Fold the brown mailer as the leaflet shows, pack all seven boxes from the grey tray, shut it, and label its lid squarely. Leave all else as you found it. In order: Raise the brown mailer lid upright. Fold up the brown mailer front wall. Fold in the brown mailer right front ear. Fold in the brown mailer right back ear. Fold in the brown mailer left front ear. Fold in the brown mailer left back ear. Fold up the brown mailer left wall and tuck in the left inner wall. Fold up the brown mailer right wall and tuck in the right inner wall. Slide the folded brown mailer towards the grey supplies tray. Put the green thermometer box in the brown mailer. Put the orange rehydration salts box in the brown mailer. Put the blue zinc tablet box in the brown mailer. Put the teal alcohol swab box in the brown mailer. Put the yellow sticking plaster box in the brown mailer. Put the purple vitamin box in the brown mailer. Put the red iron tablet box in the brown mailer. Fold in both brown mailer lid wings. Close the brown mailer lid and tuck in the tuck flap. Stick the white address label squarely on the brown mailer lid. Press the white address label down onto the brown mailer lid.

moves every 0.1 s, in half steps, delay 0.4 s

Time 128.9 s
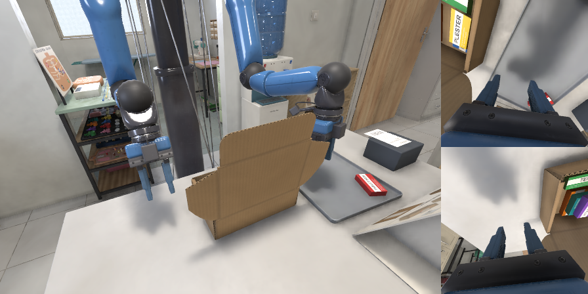C530 R460584342517591461592500539040e414545435 L573589374499600490584506554060e533540445

L595502473502544495500
L558500481500526496500
L519498494501510497503
hold
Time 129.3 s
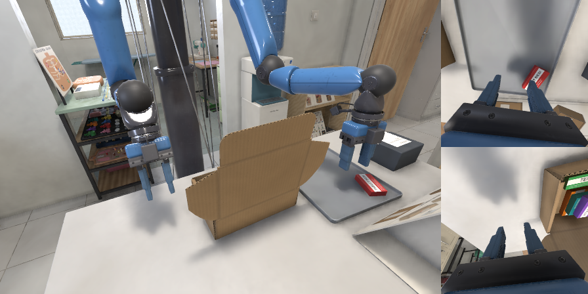C530 R460584342517591461592500539040e414545435 L593591370499600492598503520057e544534437

R498498501
hold
L499500498500498500503
L501500497500500500503
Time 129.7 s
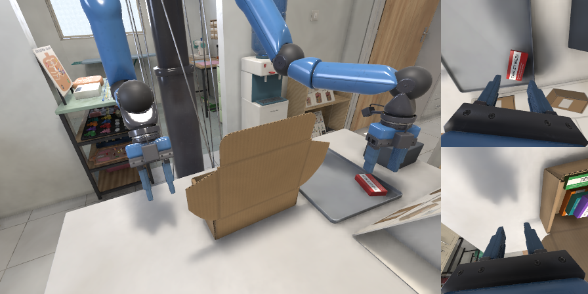C530 R460584342517591461592500539040e414545435 L606592366499600493600501499057e553526430

L500500500500500500503
L500500500500500500495
hold
L500498500
